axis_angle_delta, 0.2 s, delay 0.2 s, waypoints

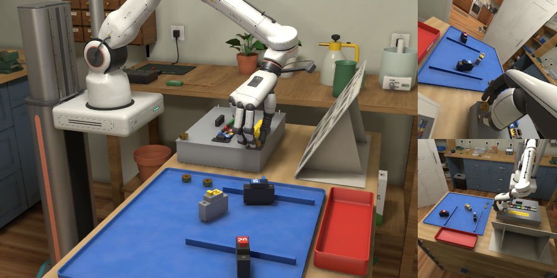R 637 -166 98, 1 -1 -100, -46 -89 0, 26, tips 21 42 176, 33 89 177, 8 89 178, -14 59 81, -31 59 73. Base. Camera 953 -1416 599, -32 88 -36, 94 34 -2

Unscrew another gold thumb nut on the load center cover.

position: 0.0 0.0 -0.1; rotation: 0.01 0.01 -1.00 46.5; gripper: 2.8; thumb: 0.0 0.0 0.0; index: 0.0 0.2 0.0; middle: 0.1 0.2 0.0; ring: 0.0 -0.2 0.9; little: 0.2 -0.4 0.7
base: 0.0 0.0 0.0
